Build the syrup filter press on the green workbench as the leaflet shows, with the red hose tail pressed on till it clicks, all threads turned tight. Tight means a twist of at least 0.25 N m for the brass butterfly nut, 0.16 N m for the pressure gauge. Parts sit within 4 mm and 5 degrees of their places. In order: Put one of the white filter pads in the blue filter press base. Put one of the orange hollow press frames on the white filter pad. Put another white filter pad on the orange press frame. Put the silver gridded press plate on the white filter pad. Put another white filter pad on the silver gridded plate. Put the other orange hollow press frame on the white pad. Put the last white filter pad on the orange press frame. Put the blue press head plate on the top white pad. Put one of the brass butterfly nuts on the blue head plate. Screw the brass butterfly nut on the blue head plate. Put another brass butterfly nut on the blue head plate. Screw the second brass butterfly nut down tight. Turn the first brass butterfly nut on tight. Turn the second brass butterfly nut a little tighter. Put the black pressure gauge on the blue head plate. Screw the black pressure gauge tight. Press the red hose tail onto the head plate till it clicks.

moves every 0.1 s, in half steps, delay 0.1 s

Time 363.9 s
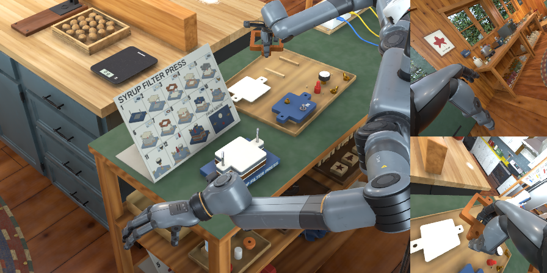C540 R551769686500600500498500600043t517516624i526576625m506576625r487538559e644708664 L467756463456589491588545516096t517513622i529394623m506393625r482393621e586697423

R482454437500464500500
R482458437502462501500
R483462436500462500500
R483462436500464500500
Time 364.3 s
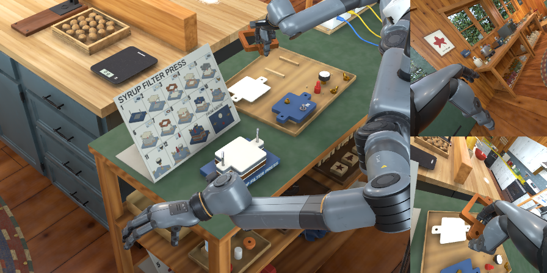C540 R548762674500600499472501596043t517516624i526576625m506576625r487538559e647705663 L467756463456589491588545516096t517513622i529394623m506393625r482393621e586697423

R485466437502464501500
R485470437502462501500
R483472436502462501500
R483472436502464501500
